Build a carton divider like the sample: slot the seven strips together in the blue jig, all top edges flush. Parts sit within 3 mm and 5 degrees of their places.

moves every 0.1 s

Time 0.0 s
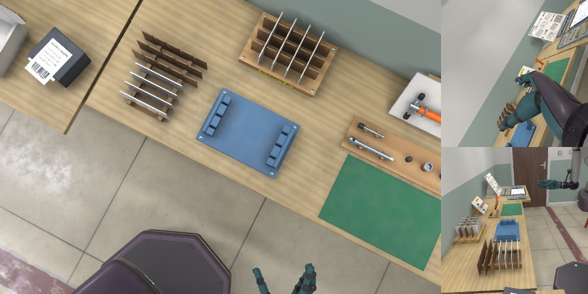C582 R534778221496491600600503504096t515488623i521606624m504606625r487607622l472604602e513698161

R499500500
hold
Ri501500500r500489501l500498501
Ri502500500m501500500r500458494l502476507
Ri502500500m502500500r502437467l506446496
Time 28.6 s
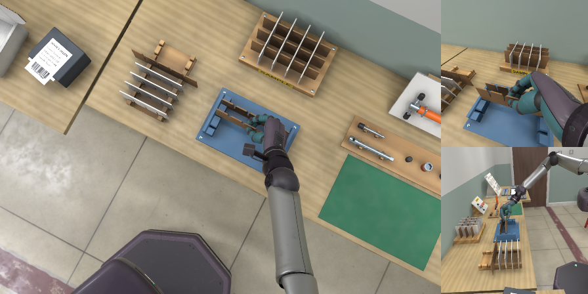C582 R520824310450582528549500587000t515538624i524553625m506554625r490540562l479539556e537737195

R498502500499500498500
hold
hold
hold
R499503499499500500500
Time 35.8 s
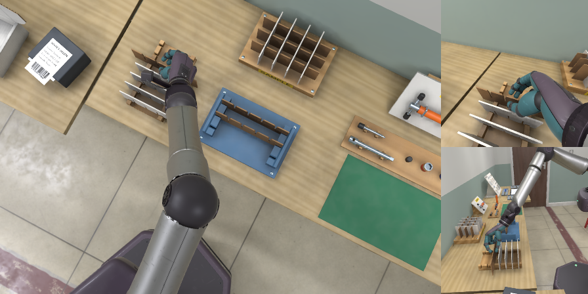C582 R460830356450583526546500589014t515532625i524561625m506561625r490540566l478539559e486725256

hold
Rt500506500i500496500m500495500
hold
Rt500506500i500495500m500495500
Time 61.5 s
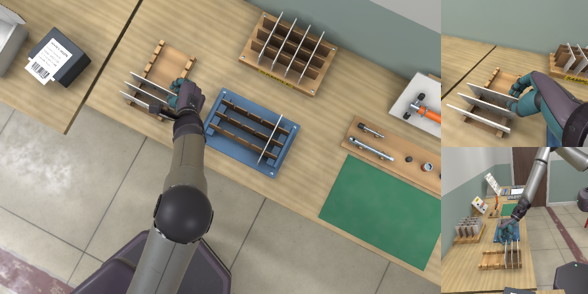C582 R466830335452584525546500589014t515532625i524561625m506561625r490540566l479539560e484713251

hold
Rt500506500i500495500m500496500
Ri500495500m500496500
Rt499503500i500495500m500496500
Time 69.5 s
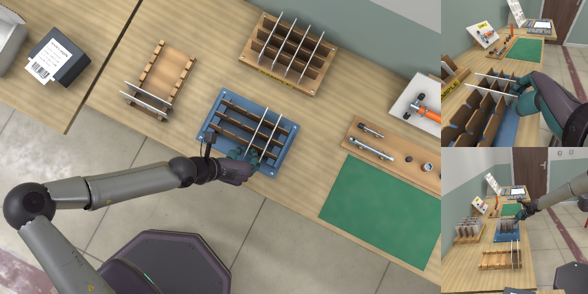C582 R517832294529580553589499454011t516534624i525560625m506559624r490541557l478541552e405747255

Rt499499500l501497504
R500496499m500503501r500500503l501498504
R500487499m500503501r500500502l501499504
R499475500500497500500r500500502
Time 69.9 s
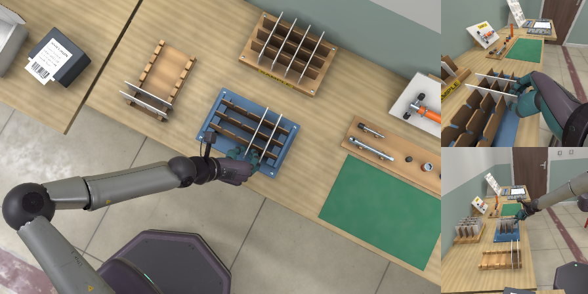C582 R516831294529580553589499454014t515532624i524561625m506561625r490540563l479539558e404746255

R495460503500490500500r500500502
R487455508499482500500m501501501r500500502l500500501
R475462516499475500500m500499500r500500502
R466475522498470500500
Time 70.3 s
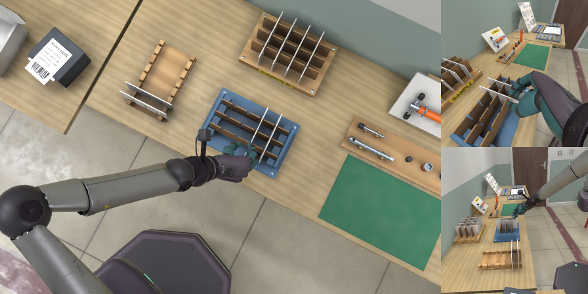C582 R514820296522580555594499465015t515533624i524561625m507563626r490540565l479539559e412722251

R461486526498467500500
R461493527499465500500
R462496526499465500500e557460490
R463497526500465500500
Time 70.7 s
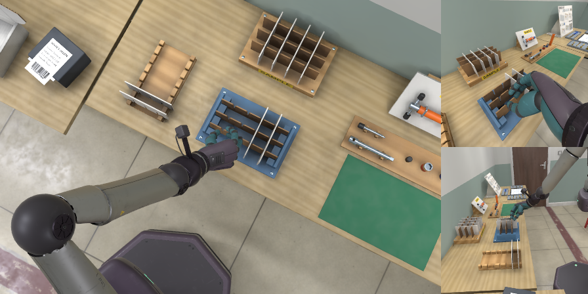C582 R499815306498582557600498507014t515533624i524561625m506561626r490540566l478539560e430702247

R463498525499465500500
R463499525499465501500
R463499525499465501500
R463499526499466501500
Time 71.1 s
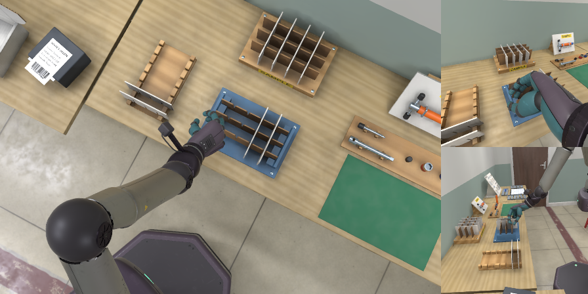C582 R485815315476583550589498546014t515533624i524561625m506561626r490540566l478539560e447696245

R461500527499466500500
R460501528498466500500e542503501
R459506528498468500500
R463511525498472501500
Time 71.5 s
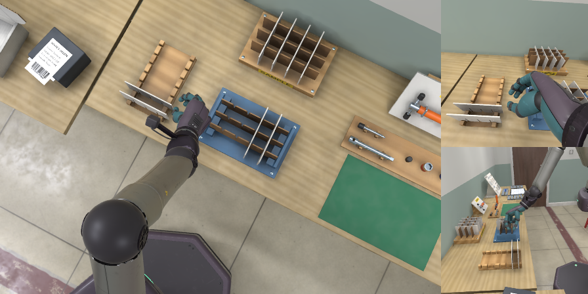C582 R471815324459584536564499577014t515533624i524561625m506561626r490540566l478539560e460696244

R472516518499480501500
R483517511499487501500
R492515504500492500500
R497510501500496500500
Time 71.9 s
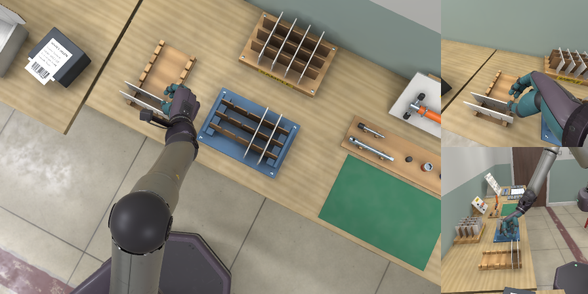C582 R464820329453584526549500587014t515533624i524561625m506561626r490540566l478539560e468702248

hold
hold
hold
hold
R499505498
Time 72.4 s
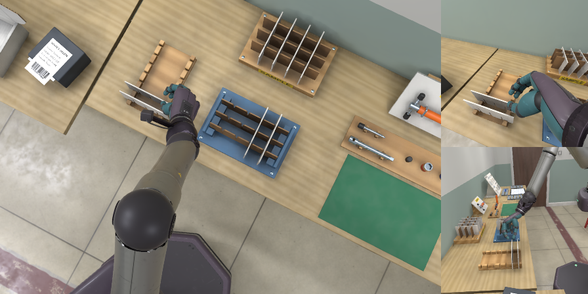C582 R463822329452584525547500588014t515533624i524561625m506561626r490540566l478539560e469703249

R499511497
R499516497
R499516498
R500515499
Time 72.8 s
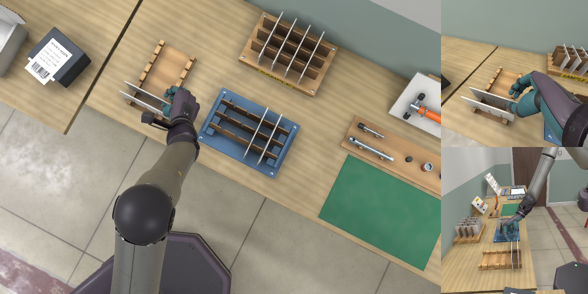C582 R463826329452584525547500588014t515533624i524561625m506561626r490540566l478539560e468706251

R500513499
R500509499
hold
hold
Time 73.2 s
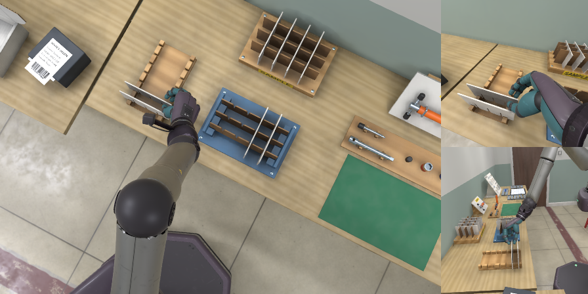C582 R463830329452584525547500588014t515533624i524561625m506561626r490540566l478539560e468709253

hold
Rt500505500i500495500m500494500
hold
Ri500495500m500494500
Rt500504500i500495500m500494500
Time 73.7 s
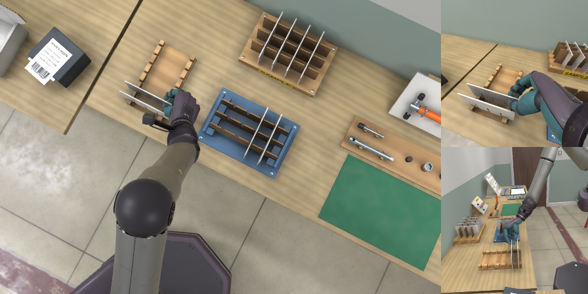C582 R463830329452584525547500588005t515537624i524557625m506556626r490540566l478539560e468709253

Rt500504500i500495500m500495500
Rt500502500i500495500m500498499
Rt500504498i499499499m500498498
Rt501509496i498497498m500496497r500500497l501500497
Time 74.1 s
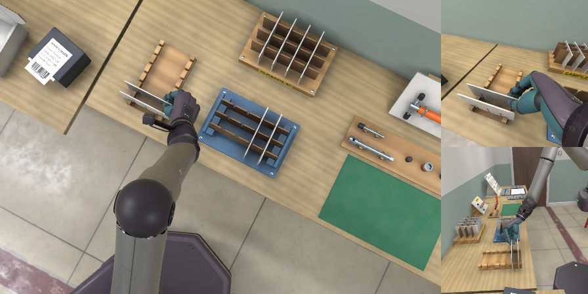C582 R463830329452584525547500588000t515537625i524552626m506553626r490540566l478539560e468709253

hold
Rt501509497r500500497
R500498498i499496499r500500497l501500497
R500492498
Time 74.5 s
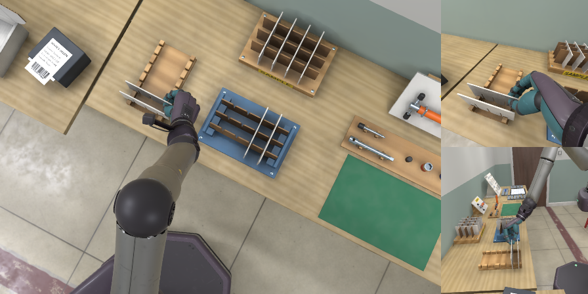C582 R463830329452584525547500588000t515539624i523553625m507553625r490540562l479539556e468709253

R500484498r500500497
R500471499r500501497l500500498e501480484
R501460498500501500500e501473477
R506450494500505500500e495465470
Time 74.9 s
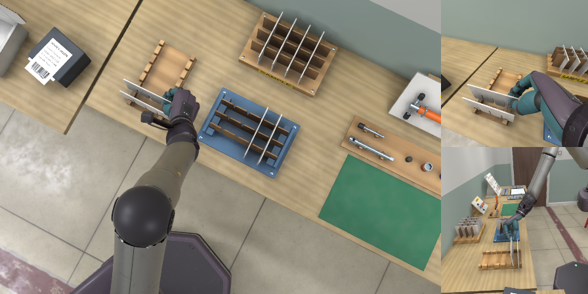C582 R463822329452584526547500588000t515539624i523553626m507553625r490540559l479539553e468703249

R512448489500512500500t500508498r500501498l500501498e486462467
R520459483500520500500e469468473
R526474479500527499500e454478482
R529488477500531499500r499501499l500501499e443489492
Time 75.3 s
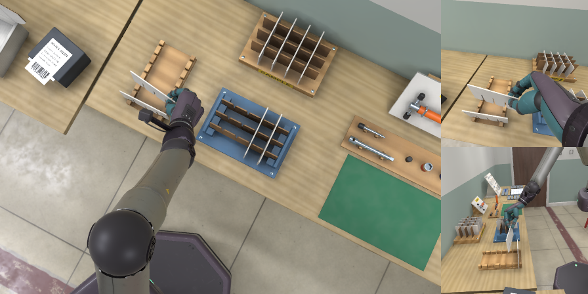C582 R469808325458584534563500577000t515539624i523553626m507553625r490541557l479540552e460692239

R529493477500533499500
R528497478500533499500
R526498479500534498500r500502499l500501500
R525499480500534498500
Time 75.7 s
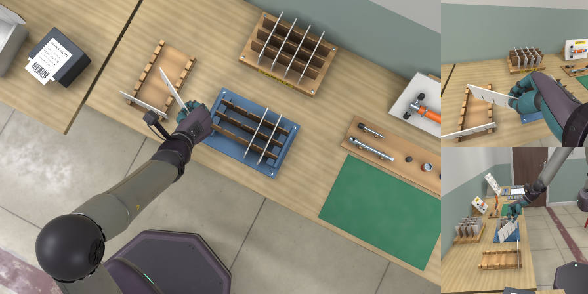C582 R479807318474584547588500548000t515539624i523553626m507553625r490542556l478541551e440692239

R524499480501534498500
R524498481501534498500
R524498482501533498500
R524498483501533498500
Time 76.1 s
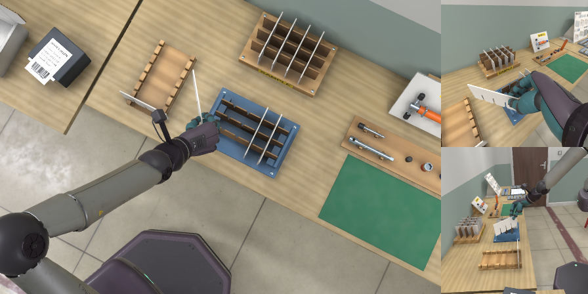C582 R488807312495585553599499511000t515539624i523553626m507553625r490543556l478542551e415703239

R524498483501533498500
R525499482501533498500e448570505
R526499482501531498500e465565508
R527501482500528499500e479554510
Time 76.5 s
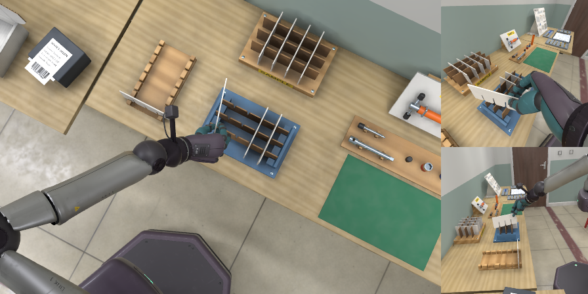C582 R497807306516584552596498474000t515539624i523553626m507553625r490543556l478542551e397724241

R525502482500524499500e491544512
R521504485500517499500e498531511
R516505488500512499500
R511506492
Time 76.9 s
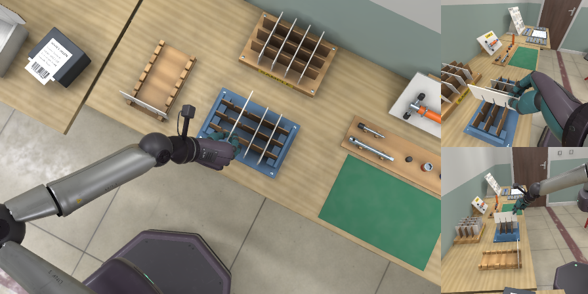C582 R505808301529584547588497452000t515539624i523553626m507553625r490543556l478542551e395736244

R506505495500503500500
R503503498
hold
hold
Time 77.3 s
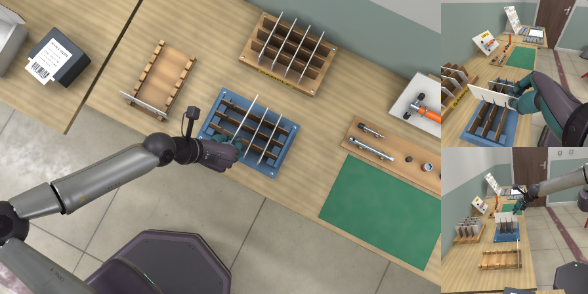C582 R507809300530584546586497450000t515539624i523553626m507553625r490543556l478542551e395737246

hold
R500502499500499498500
R499504499500498497500
R499508499500497496500
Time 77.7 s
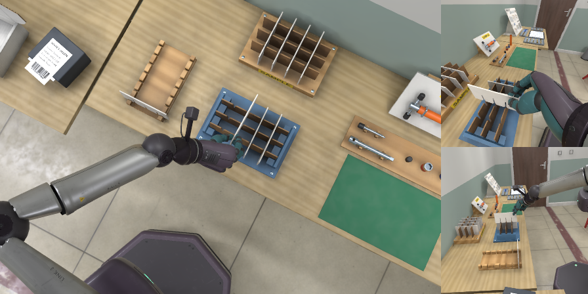C582 R507810300531583546587495451000t515539624i523553626m507553625r490543556l478542551e395739246

R499510499500497496500
R500515499
R500519499500499498500
R500522499
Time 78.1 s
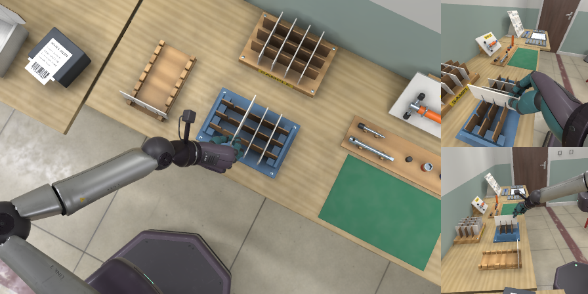C582 R507815300533582547588492453000t515539624i523553626m507553625r490543556l478542551e394744246

R500523499
R500521499
R500518499
R500519498
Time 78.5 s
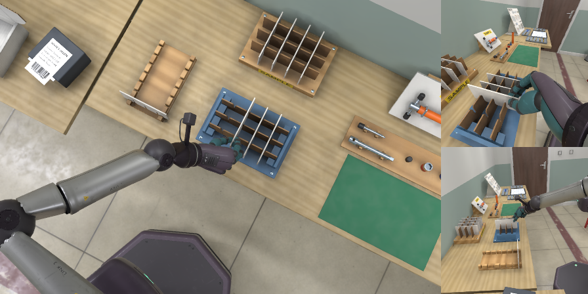C582 R507823300533582547588492453000t515539624i523553626m507553625r490543556l478542551e394749247

R500521498
R500519498
R500515499
hold
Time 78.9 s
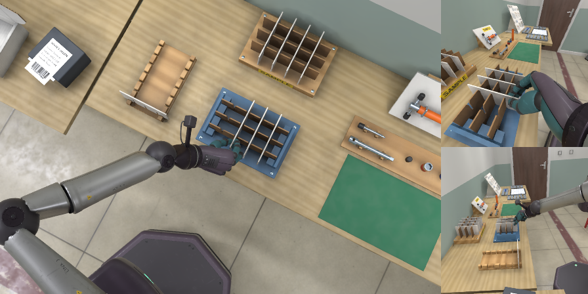C582 R507829300533582547588492453000t515539624i523553626m507553625r490543556l478542551e394754248

hold
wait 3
Rt500506498i500498499m500498499
Rt500501500i500499500m500499500
Rt500498500i500501500m500501500
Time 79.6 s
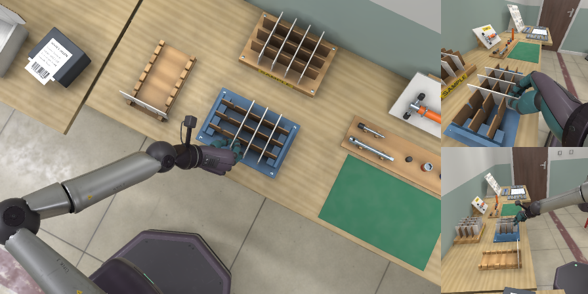C582 R507830300533582547588492453000t515538624i524554626m507553626r490543556l478542551e394755248

Rt500496500i500503500m500503500
Rt500494500i500508500m500508500r500499501l500500501
Rt500494500i500507500m500507500r500498504l500498504
Rt500498500r500499503l500499503
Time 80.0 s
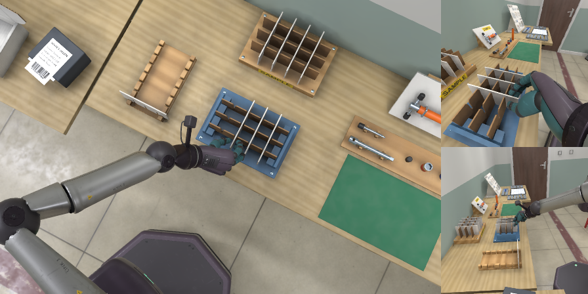C582 R507830300533582547588492453014t515532624i524561626m507561625r490542558l478541553e394755248

Rr500498506l501498505
R500497499r500499504l501500503
R500489499r500500504l500501503
R498478499500497500500r500500502l500500502
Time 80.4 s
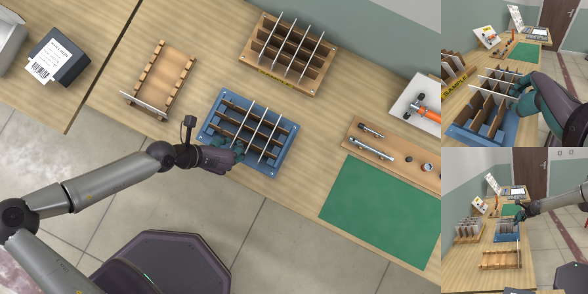C582 R507828300533582547588492453014t515533624i524562626m507561625r490541563l478541557e394754248

R493466502500490500500r500500502
R485461505500482501500r500500502
R476467510499475501500r500500502l501500501
R470478513499470501500r500499501l501500501
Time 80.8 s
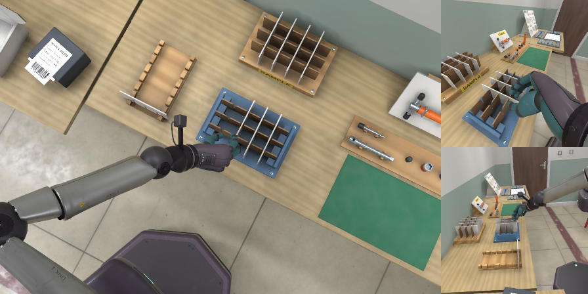C582 R501817303521583552596492473014t515533624i524562626m507561625r490541566l479540559e395736245

R467489515498467501500
R467494515499466502500l500499501
R468497515499466502500
R468497516499466502500
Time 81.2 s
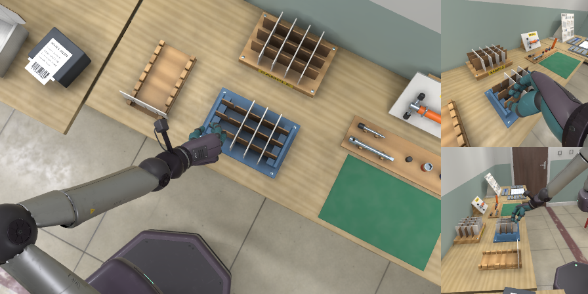C582 R489815308499584554599494511014t515533624i524562626m507561625r490540566l479539560e409712243

R468498516499465502500
R468498516499465502500
R469498516499465503500e562473500
R468499516499466503500e558481501
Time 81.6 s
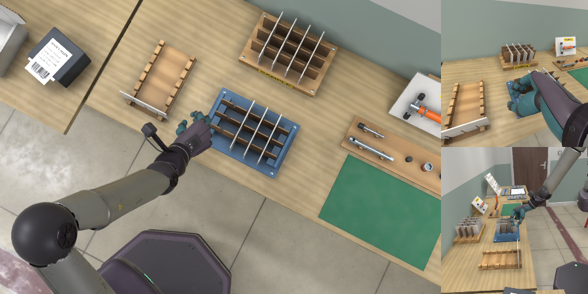C582 R479815313480585549589495545014t515533624i524562626m507561625r490540566l479539560e430699243

R466500517499466503500e555487502
R465502518499466502500e551494503
R465506518499468502500e544501507
R469510516499472502500e537508510
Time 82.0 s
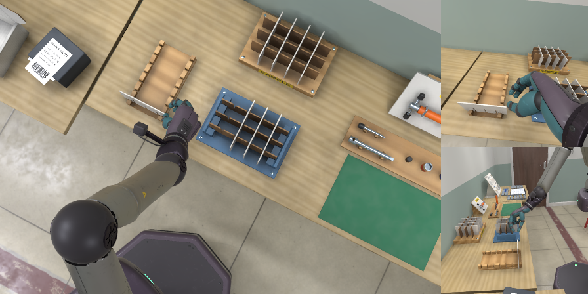C582 R465816320459585534562498579014t515533624i524562626m507561625r490540566l479539560e447696244

R476515511499479502500
R485516507499485501500
R493514502499491501500
R498509501
